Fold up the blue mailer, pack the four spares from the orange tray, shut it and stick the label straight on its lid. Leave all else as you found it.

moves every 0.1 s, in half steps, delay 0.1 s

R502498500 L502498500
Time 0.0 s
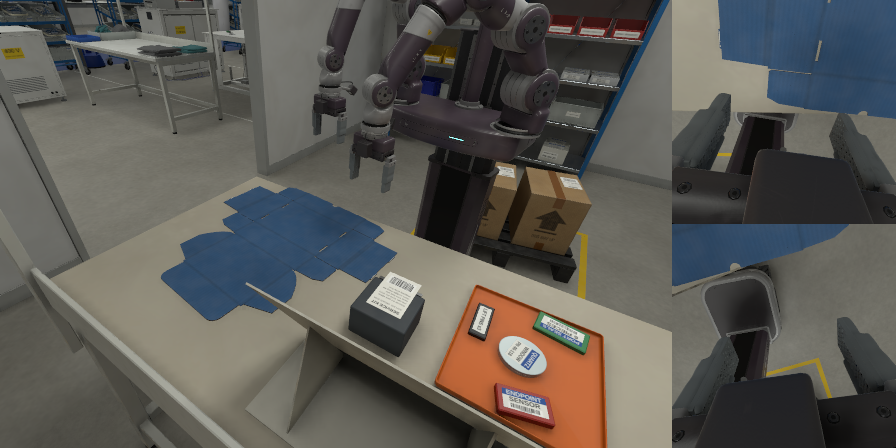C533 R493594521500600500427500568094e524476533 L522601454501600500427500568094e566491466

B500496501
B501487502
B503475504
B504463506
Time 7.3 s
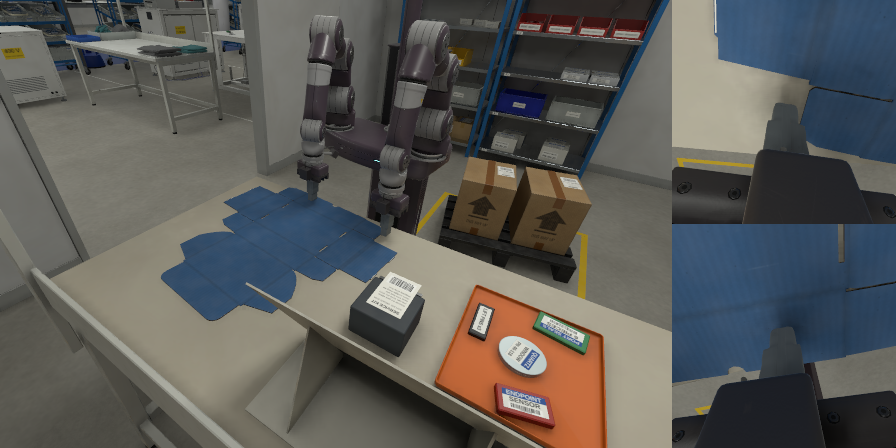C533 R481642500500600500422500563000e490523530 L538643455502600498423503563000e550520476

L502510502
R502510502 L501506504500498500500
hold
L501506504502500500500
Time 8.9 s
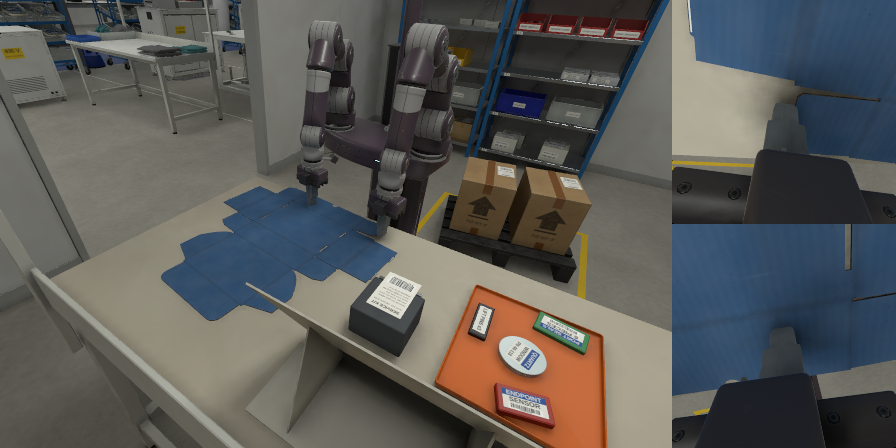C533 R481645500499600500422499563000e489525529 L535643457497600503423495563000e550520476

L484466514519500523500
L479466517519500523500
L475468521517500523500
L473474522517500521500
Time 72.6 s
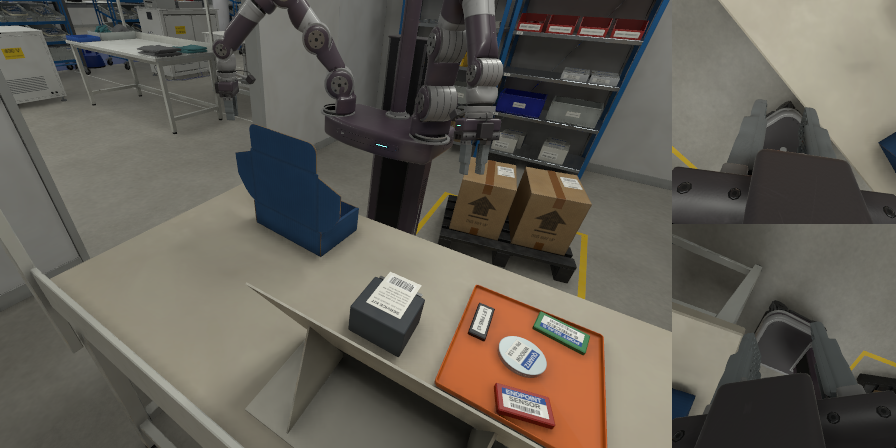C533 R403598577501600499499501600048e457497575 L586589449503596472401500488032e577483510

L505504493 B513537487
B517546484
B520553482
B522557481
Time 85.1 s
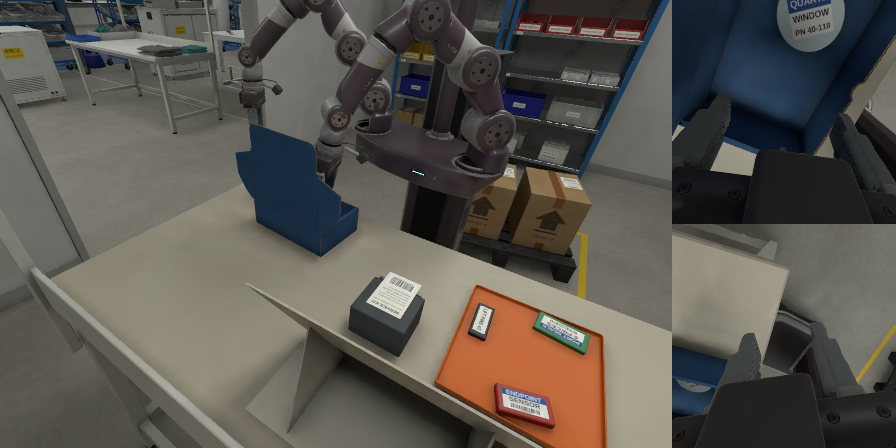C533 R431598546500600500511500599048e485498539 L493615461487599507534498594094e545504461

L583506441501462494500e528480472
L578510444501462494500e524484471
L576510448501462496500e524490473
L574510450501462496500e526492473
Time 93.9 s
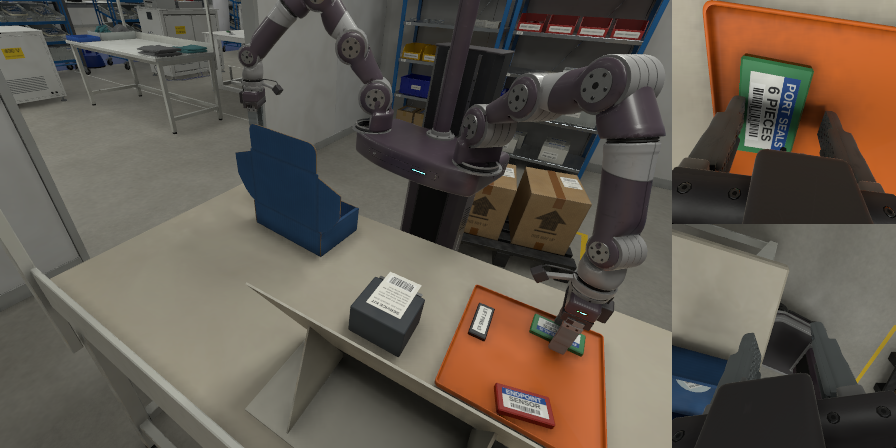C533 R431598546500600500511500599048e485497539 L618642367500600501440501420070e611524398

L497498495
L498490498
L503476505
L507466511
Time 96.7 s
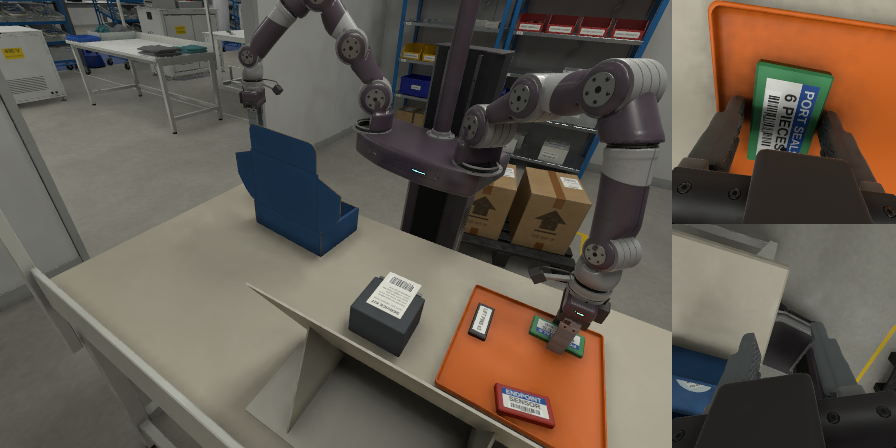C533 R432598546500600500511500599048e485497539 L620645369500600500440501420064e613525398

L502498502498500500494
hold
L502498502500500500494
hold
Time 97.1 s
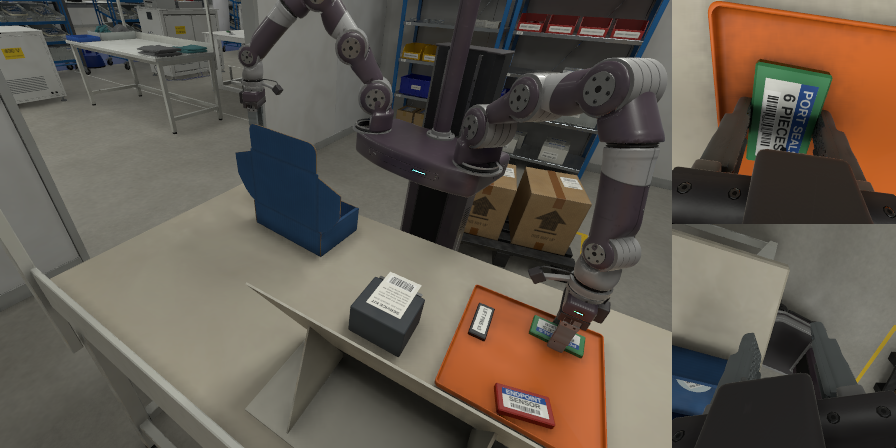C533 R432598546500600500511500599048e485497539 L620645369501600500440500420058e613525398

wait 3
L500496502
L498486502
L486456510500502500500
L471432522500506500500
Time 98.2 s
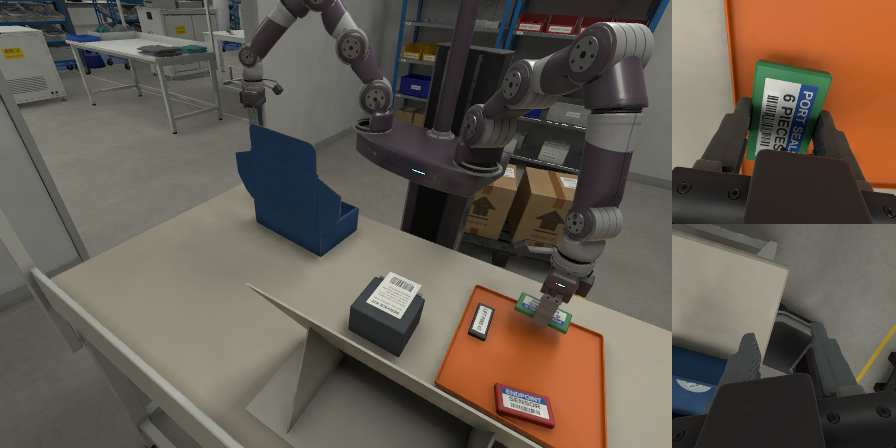C533 R432598546500600500511500599048e485497539 L609634377501600500434501425057e604512405

L415484563500528502500
L415484563502530502500
L415484563502530502500
L415484563502534500500
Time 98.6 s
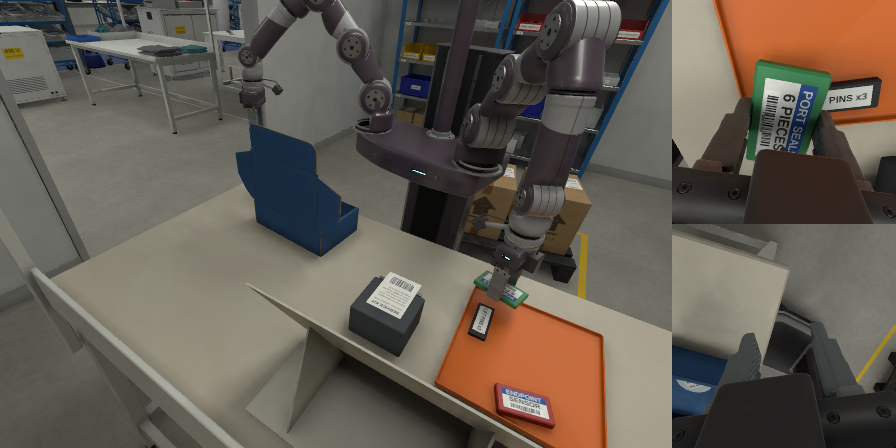C533 R431598546500600500511500599048e485497539 L588630392501600500419500442057e588505412

L417484561502536500500
L419484560502536502500
Re498500500 L423486558502538502500e447488547
L426486556502538502500e451490552
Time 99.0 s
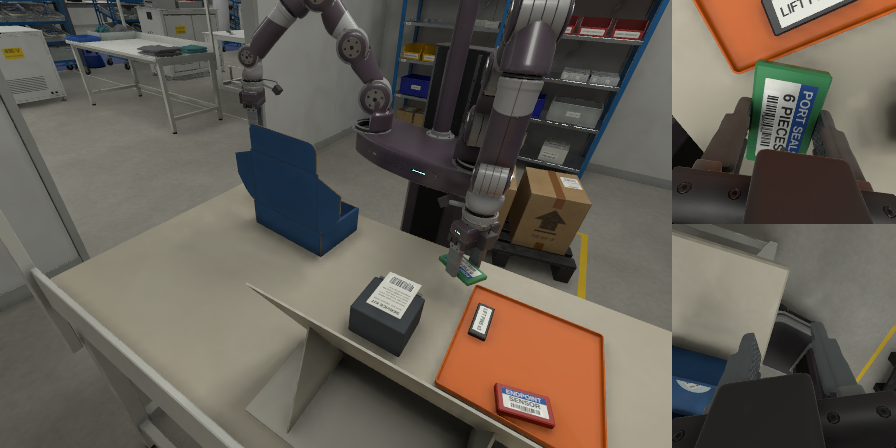C533 R431598546500600500511500599048e485497539 L572627403501600500408501462057e578502418

L426486554502538502500
L426488552502538502500
L426488552502538502500
L426488554502536502500
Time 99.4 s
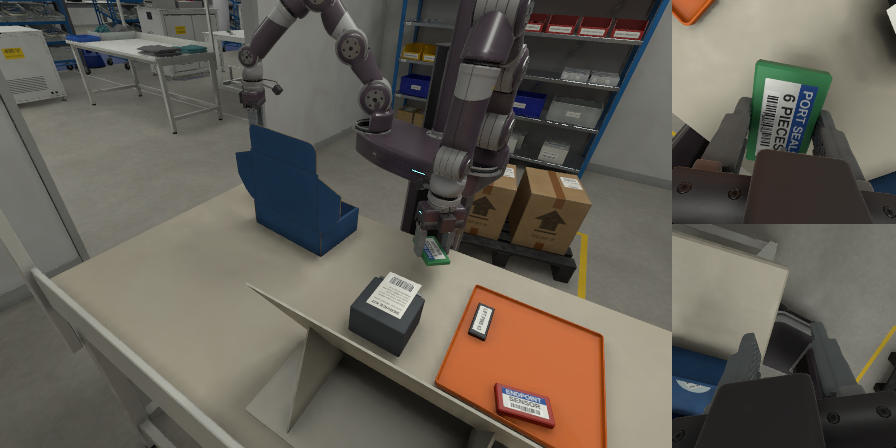C533 R431598546500600500511500599048e485497539 L555624416501600500400501493057e565499432

L424486556502536502500
L419486558502538502500
L417486559502538502500
L415486561502536502500
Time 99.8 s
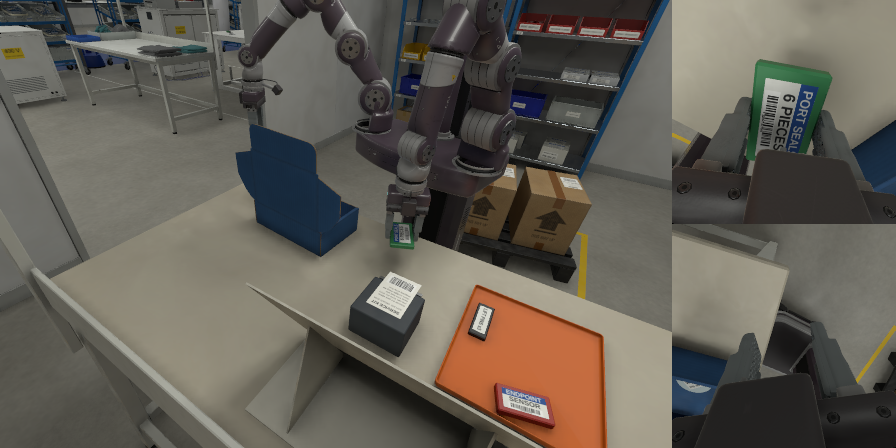C533 R431598546500600500511500599048e485497539 L540622427501600499401501517057e559499440

L415486561502532502500
L415486561502530500500
L413488561502528500500
L413492561502526502500
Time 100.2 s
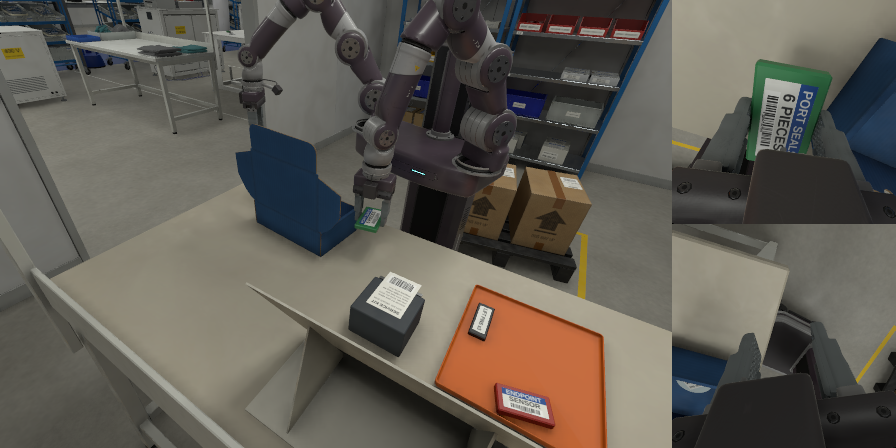C533 R431598546500600500511500599048e485497539 L521620440501600499409502541057e551500450

L413498561502522502500
L413502561502520502500
L413502561502518502500
L420502556502516502500
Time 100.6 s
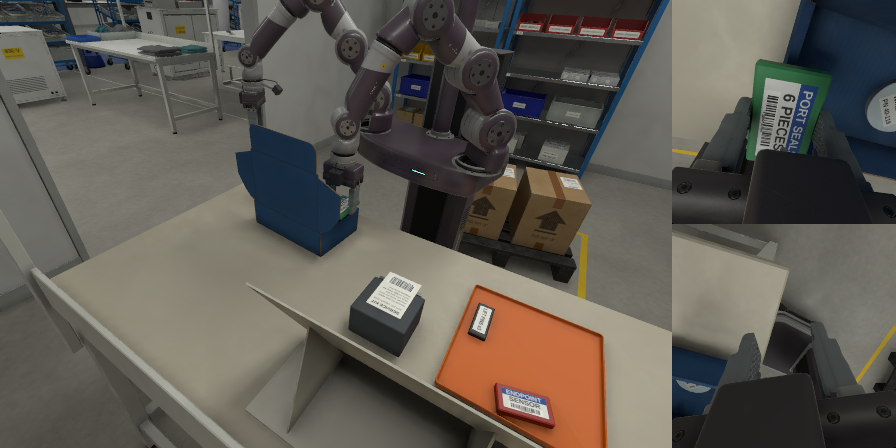C533 R431598546500600500511500599048e485497539 L500619455501600499418502557057e540507460

L451502536502510502500
hold
L500498502
hold
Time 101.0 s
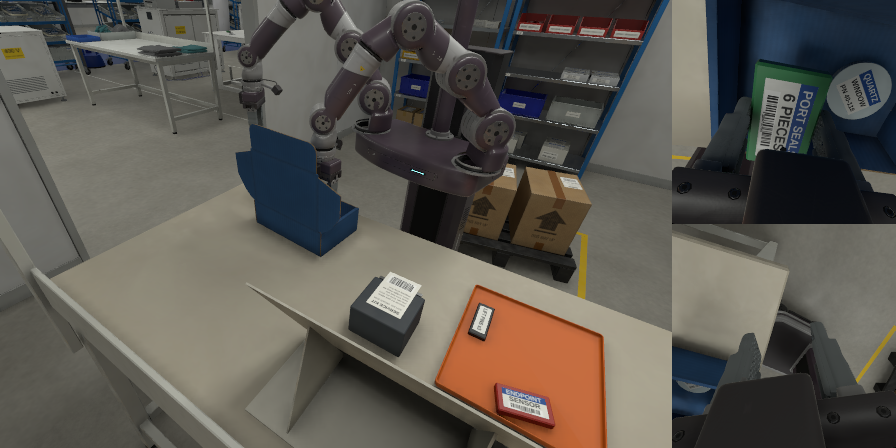C533 R431598546500600500511500599048e485497539 L491620461501600500421501562057e537510463

hold
hold
L502542498
L504584499
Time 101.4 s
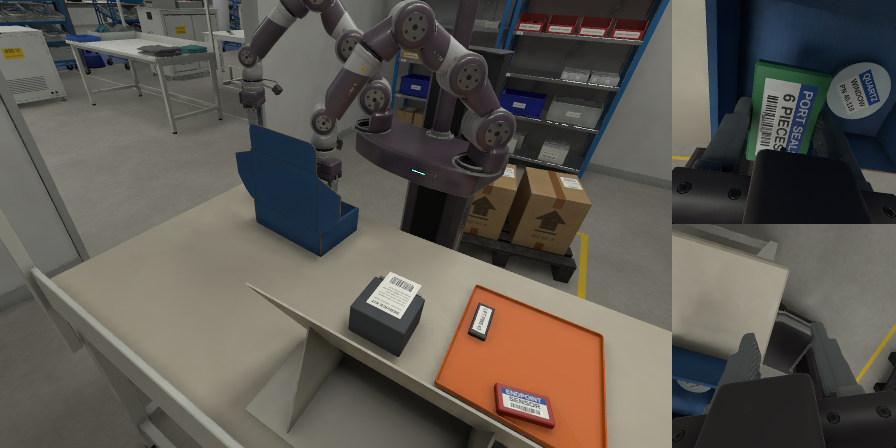C533 R431598546500600500511500599048e485497539 L491620461501600500421501562057e537510463

L504598499
L502590498
L502568498501500504500
L504542501
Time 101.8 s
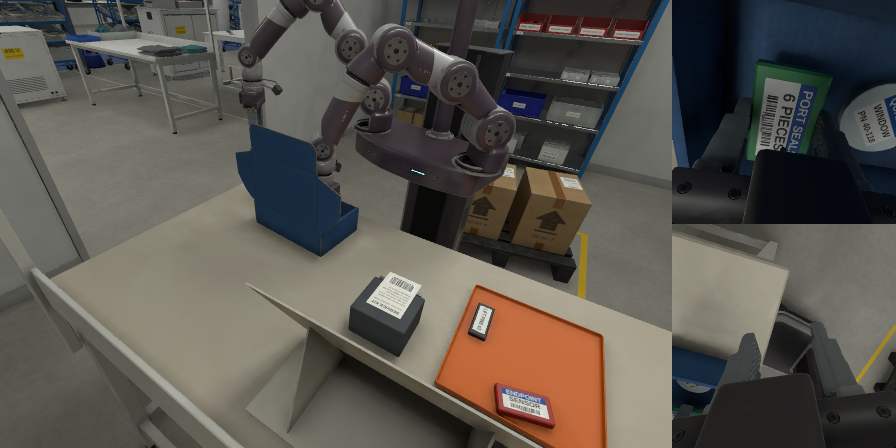C533 R431598546500600500511500599048e485497539 L491639460501600500421501562057e528523462

L504518501500500502500
hold
hold
hold
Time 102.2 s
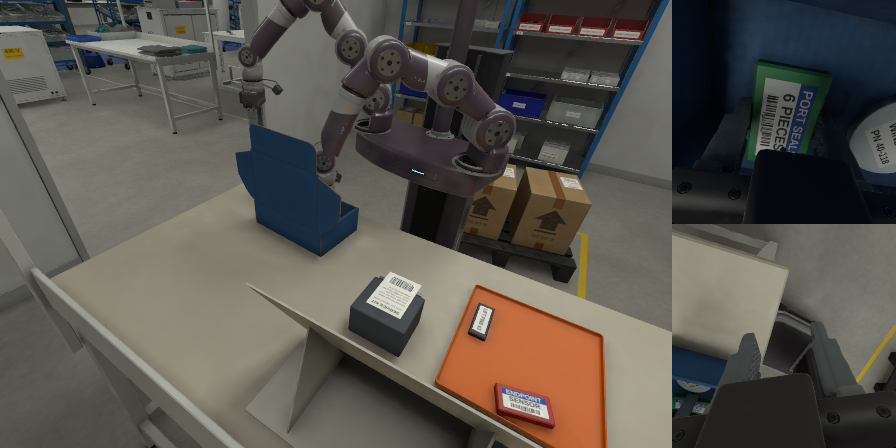C533 R431598546500600500511500599048e485497539 L491645460500600500421500562057e526527462

L502500500500500500513
hold
hold
hold
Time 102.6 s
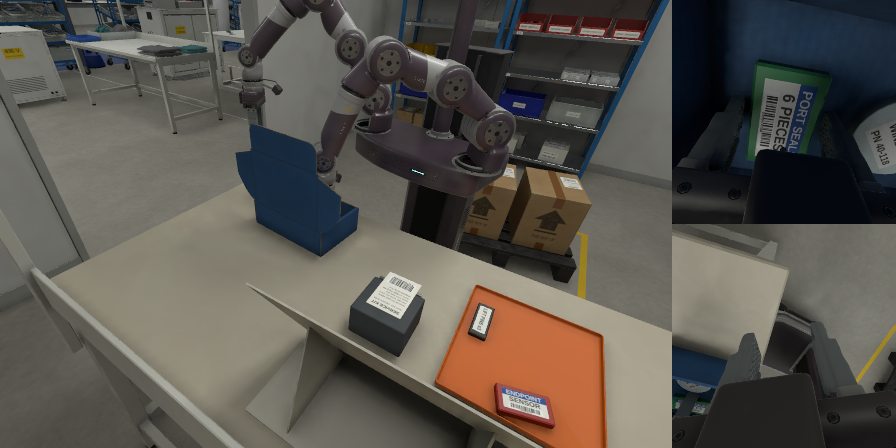C533 R431598546500600500511500599048e485497539 L491646460500600500421500562070e526527462

L504474499
L504430499
L509400495500498500500
L520394489500496500500
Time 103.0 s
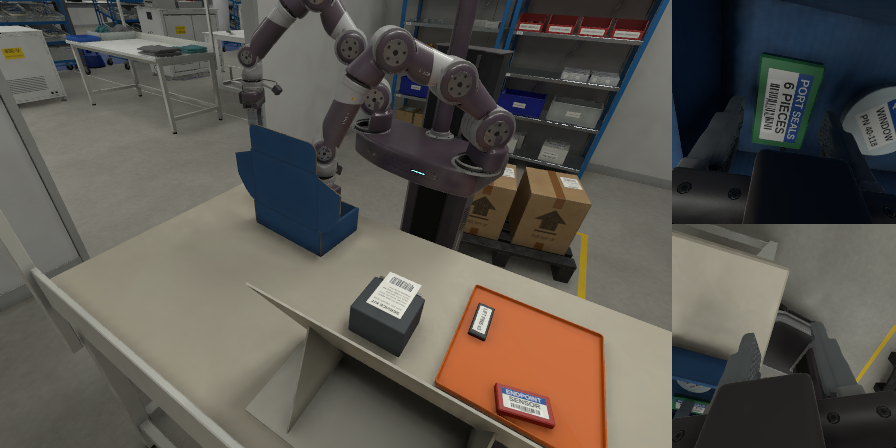C533 R431598546500600500511500599048e485497539 L492636460499600500421500562070e528522462

L540408475500488500500
L562430458498480500500
L578450448498474498500
L585460441498470498500
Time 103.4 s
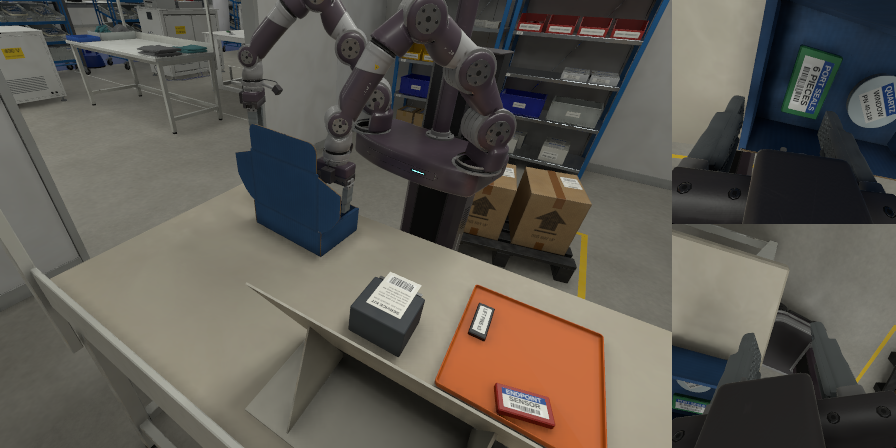C533 R431598546500600500511500599048e485497539 L503617452499600499414499551070e544503458

L585470437496468499500
L582480434496464499500
L574488431496462497500
L566496428496462497500
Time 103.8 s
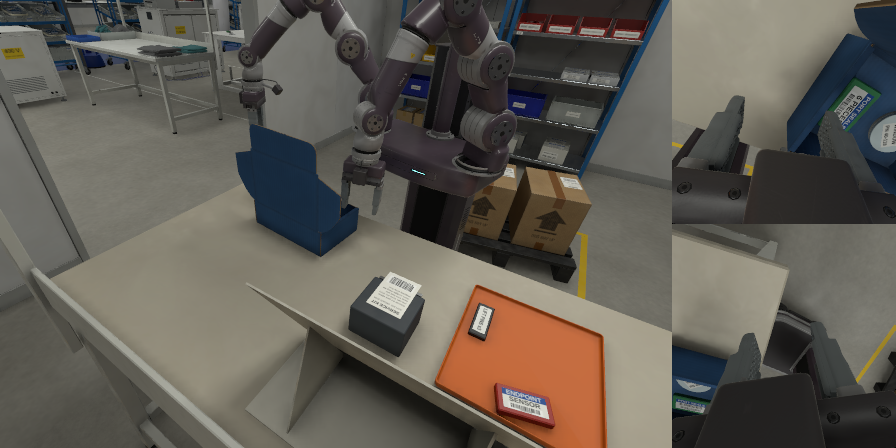C533 R431598546500600500511500599048e485497539 L520613438499600497404500527070e556497451

L560504430496462497500
L558508429496462497500
L556508429496460497500
L554506431496460499500
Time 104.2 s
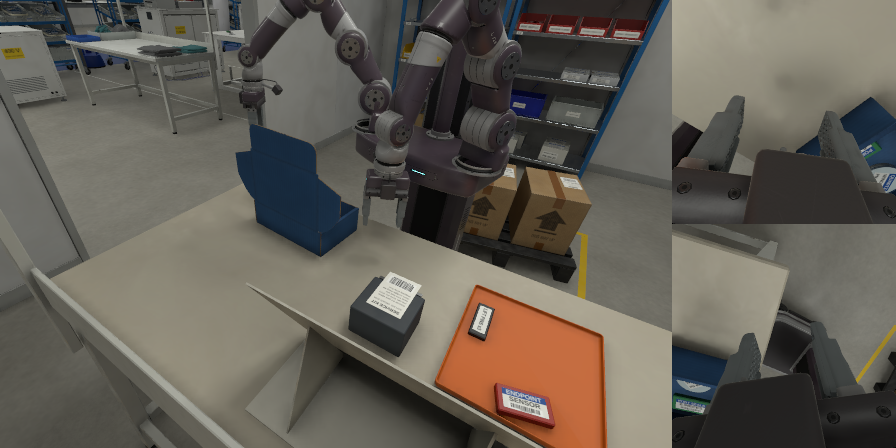C533 R431598546500600500511500599048e485497539 L532614423501600496400501498070e561496443

L556506431496462499500
L556508429496462497500
L556508427496462497500
L556508427494462497500
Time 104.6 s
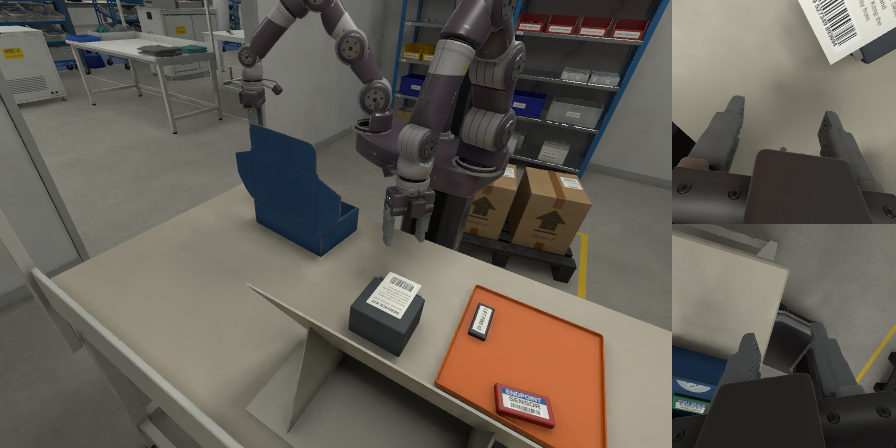C533 R431598546500600500511500599048e485497539 L541616410503600495404501474070e564497437

L559508425494460497500
L559510421496460497500
L560512415496462497500
L559514411496464497500
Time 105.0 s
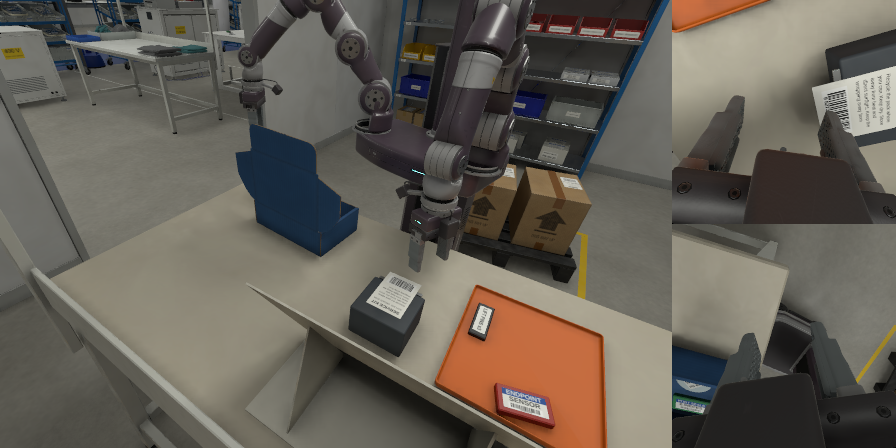C533 R431598546500600500511500599048e485497539 L553618393505600495415502447070e569500427

L559518409494464497500
L557520407494466497500
L557520407494468497500
L557520405496470497500
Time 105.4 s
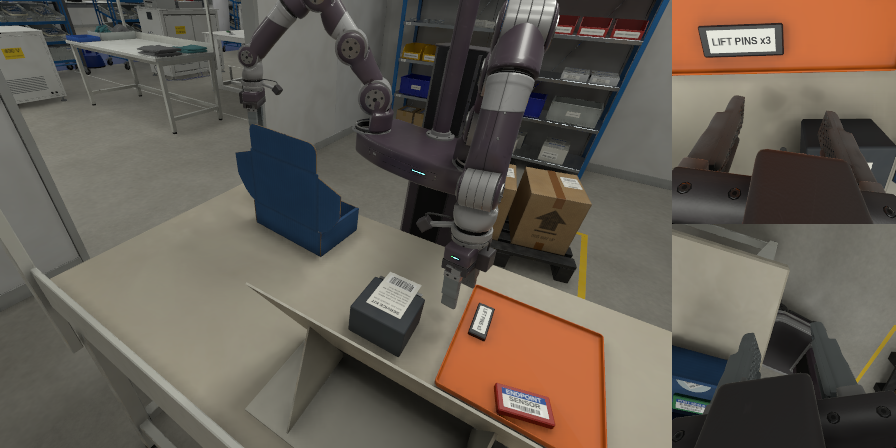C533 R431598546500600500511500599048e485497539 L564622373508600495431502427070e574507415

L555520405496472497500
L555520405495472495500
L557520407495474495500
L557518407494476497500
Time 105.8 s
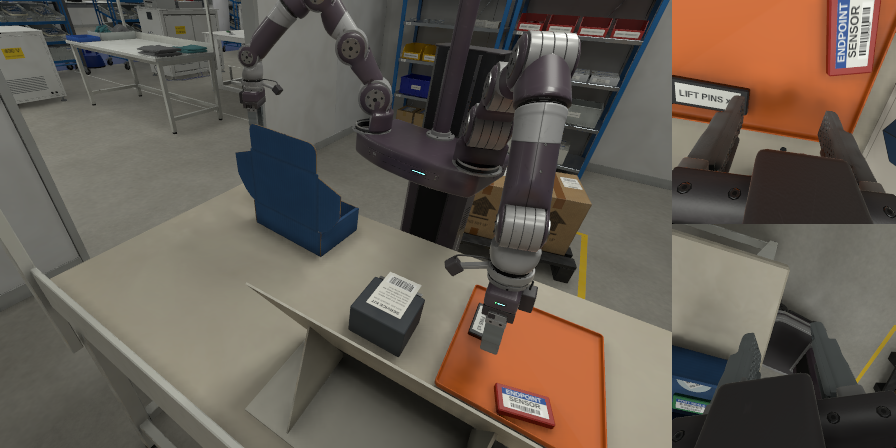C533 R431598546500600500511500599048e485497539 L576627353511599495448502415070e580517403

L555518407494478497500
L555520407494478497500
L544516429496484497500
L523508467
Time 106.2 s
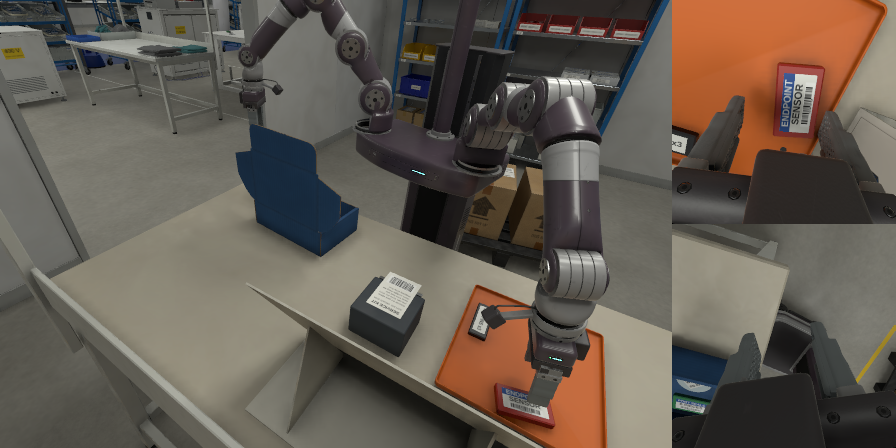C533 R432598546500600500511500599048e485497539 L587631333514599496463501407070e586532393

L507500491496498499500
hold
hold
hold
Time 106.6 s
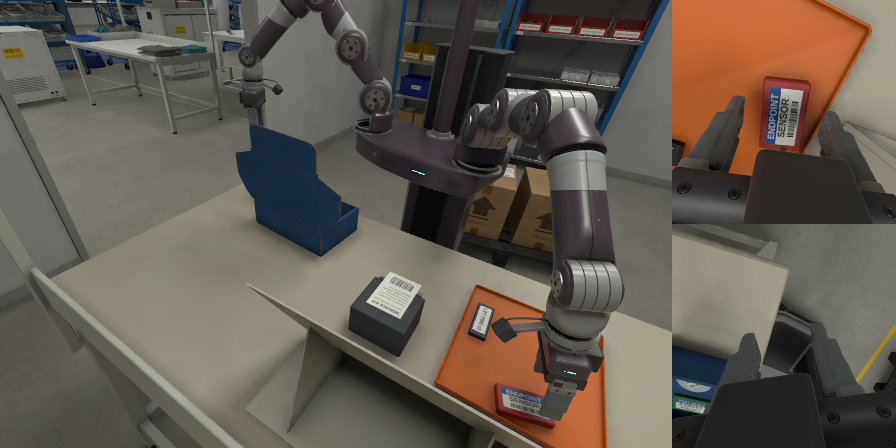C533 R432598546500600500511500599048e485497539 L588632331514599495464500407070e587536391

hold
L500500500
hold
L500498500
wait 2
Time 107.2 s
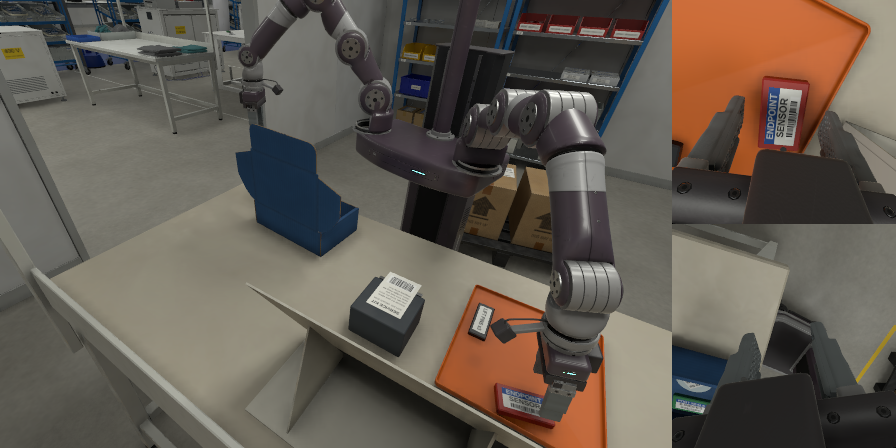C533 R432598546500600500511500599048e485497539 L588632331514599495464500407070e587536391

L504530501500492500492
L504560501500484498500
L504560501500488498500
L502544500
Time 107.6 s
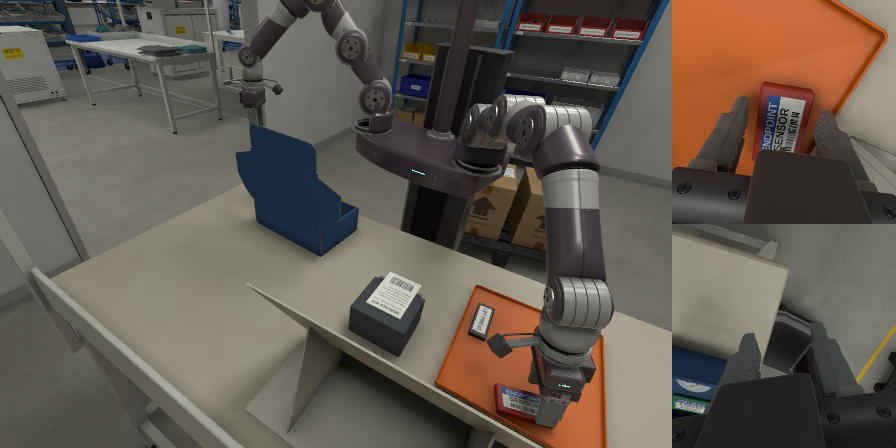C533 R431598546500600500511500599048e485497539 L588642330516599496471501404062e587544389

L502522500
hold
hold
hold
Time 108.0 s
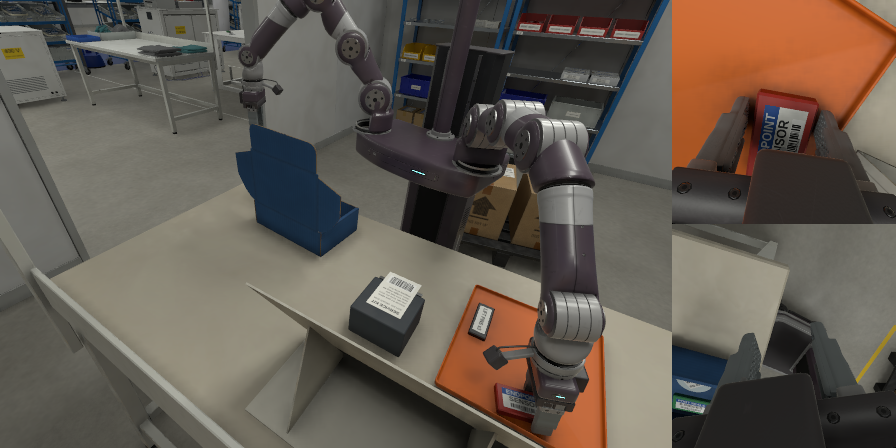C533 R432598546500600500511500599048e485497539 L589645330516599496472500404062e587547388

L500498502
hold
L502498502500500500494
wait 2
L500498502500500502494
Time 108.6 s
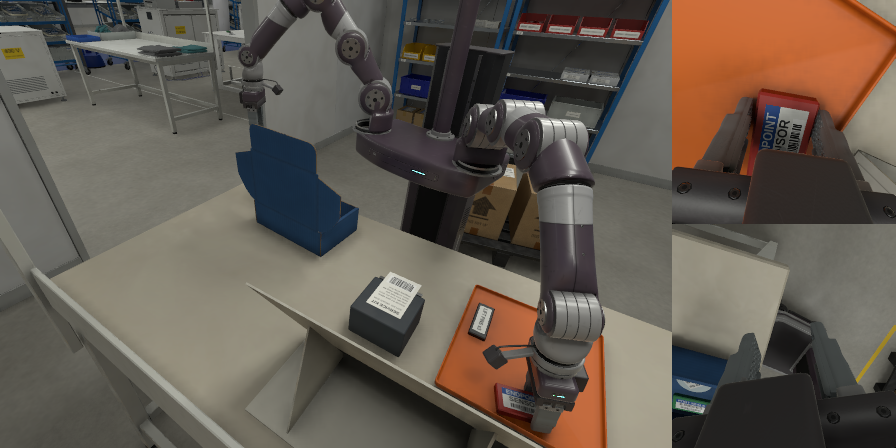C533 R432598546500600500511500599048e485497539 L589645330516599496472501404056e587546388

hold
L500498500500500500494
hold
hold
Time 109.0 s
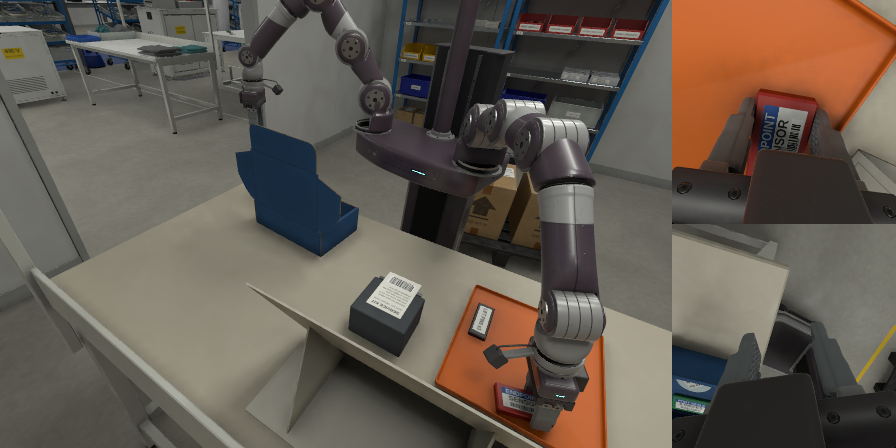C533 R432598546500600500511500599048e485497539 L588645330515599496472500404051e587547388

L502498502
hold
L502496502
L502492502
L497470510
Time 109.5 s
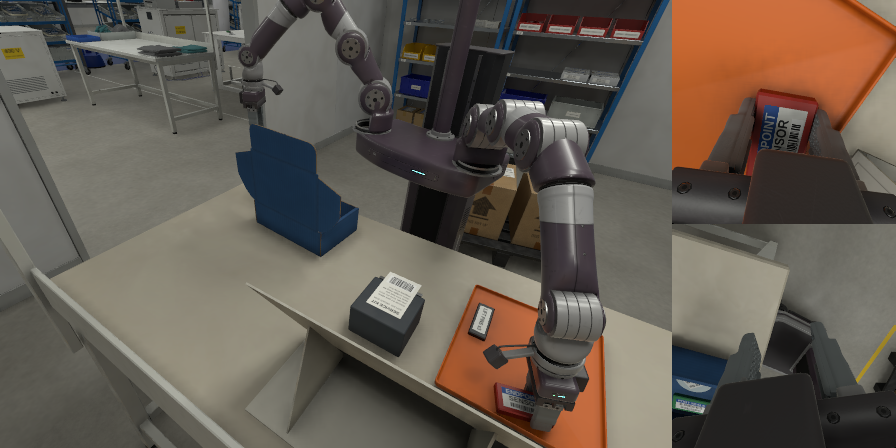C533 R432598546500600500511500599048e485497539 L589644330515599496471500404051e587546388

L487438522500504500500
L474426543500510500500
L458440569500516500500
L448458586502518500500
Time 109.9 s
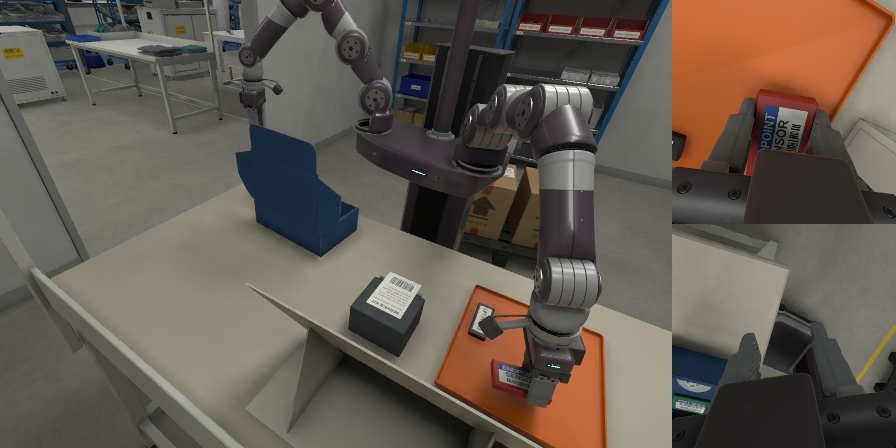C533 R432598546500600500511500599048e485497539 L585633337515599494467499406051e585534392

Re498500498 L445464589502520500500e468424544
L445466589502522500500
L445466589504524501500
L445466591504526501500
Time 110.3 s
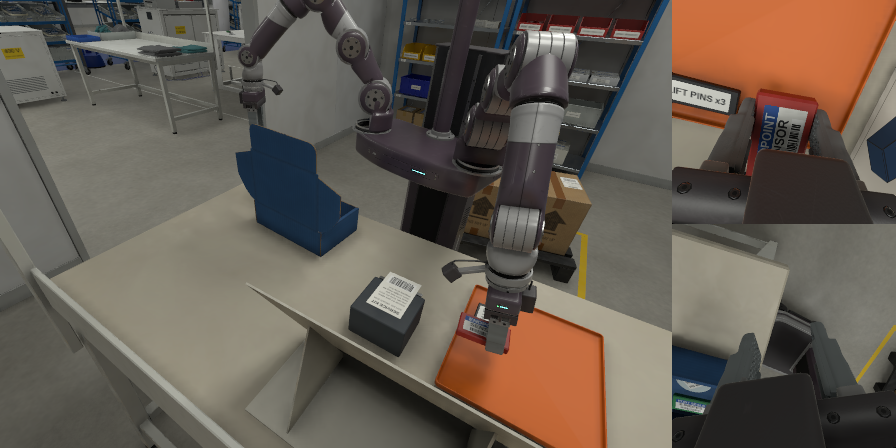C533 R431598546500600500511500599048e485497539 L571624358514599491450499413051e577514406

L445466591502528500500
L445466589502528500500
L445468589502530500500
L443472589502532502500
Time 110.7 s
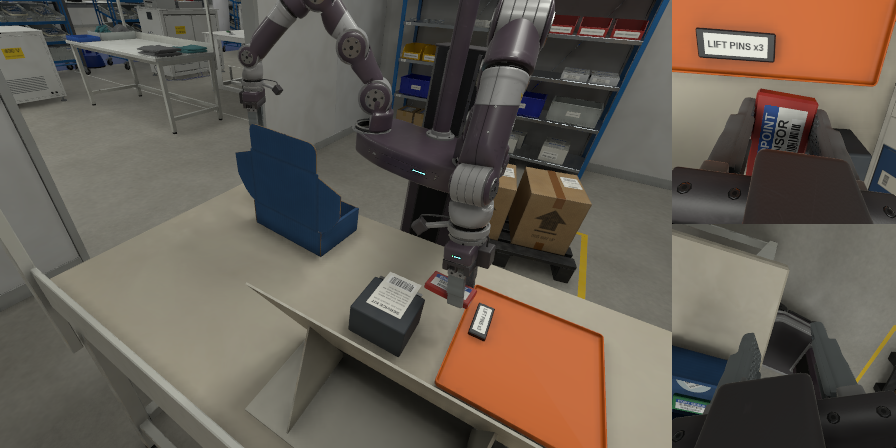C533 R431598546500600500511500599048e485497539 L561618375513599489435500424051e573506416

L443480591504534501500
L441486589504536501500
L441490589502538500500
L444492585502538500500
